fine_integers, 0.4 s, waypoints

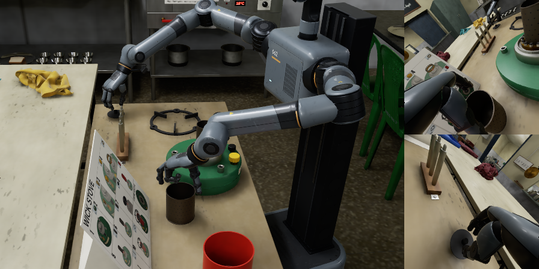R 629 -454 54, -1 1 -100, 94 35 -1, 33, tips 17 22 123, 26 72 125, 6 71 124, -13 40 67. L 602 245 119, 1 0 -100, -65 76 0, 96, tips 17 13 122, 29 -102 125, 6 -107 125, -13 -40 67. Camera 1021 1336 976, -35 -79 -51, -92 38 4
62882,-45448,5374,-17906,-25659,20,3326,1672,2178,12334,2577,7159,12461,560,7148,12443,-1308,4005,6686,60247,24494,11851,-10855,29364,-6,9600,1709,1271,12188,2864,-10198,12479,560,-10717,12478,-1310,-4017,6664

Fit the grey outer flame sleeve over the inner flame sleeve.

62899,-45444,5365,-17907,-25657,22,3373,1683,2165,12333,2570,7188,12458,560,7203,12451,-1307,4003,6620,60251,24521,9111,-10848,29346,-137,8349,1709,171,12388,2852,-9777,12517,560,-10217,12477,-1314,-4017,6674
